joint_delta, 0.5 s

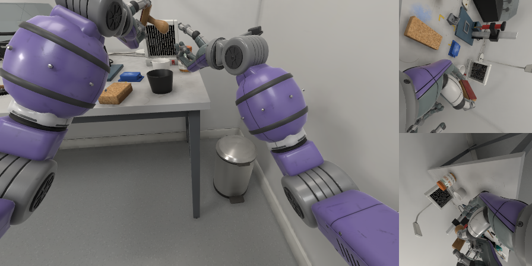R joints 101 11 -23 88 -140 53 -14, 781 -21 169, 65 59 48, 51 14 -85, 40, tips 15 20 125, 24 75 125, 6 74 125, -10 40 66. L joints 114 13 -31 83 17 -71 167, 807 77 216, 83 -49 25, -48 -43 76, 37, tips 15 -12 125, 14 -83 125, 6 -45 63, -10 -42 56. Torso joints 150. Camera 252 -10 235, 79 -9 -60, -12 -99 0

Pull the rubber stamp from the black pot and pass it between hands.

R514503478490494487528499i500500500m500499500r499500499 L482505519529507513521485t502469494i504530494m500500500r500500500
